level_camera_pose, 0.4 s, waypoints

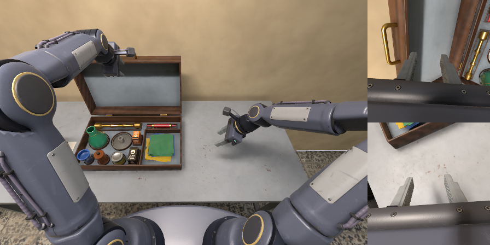R 156 615 398, -47 87 16, 31 0 95, 53. L -263 404 607, -1 78 62, 0 62 -78, 41. Base. Head 0 52. Camera 799, 0 78 62, 100 0 0
R539654350453587516531500595053 L434601402499578562500562422041 B500500500 E500500

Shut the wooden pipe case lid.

L433593426499555584500584445041
